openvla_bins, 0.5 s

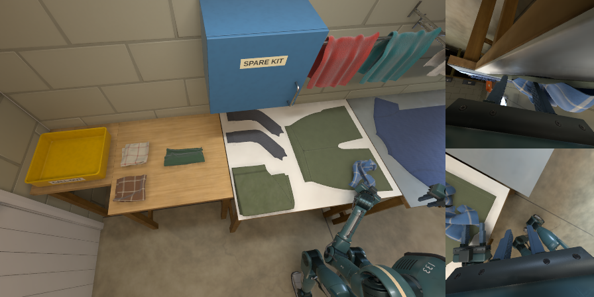R 961 252 946, -3 48 88, 75 59 -30, 30. L 820 216 1116, 66 -22 72, -63 -69 37, 50. Base. Camera 1080, 2 -49 -87

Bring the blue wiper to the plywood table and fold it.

128 128 128 128 128 128 70 128 128 128 128 128 128 58 128 128 128
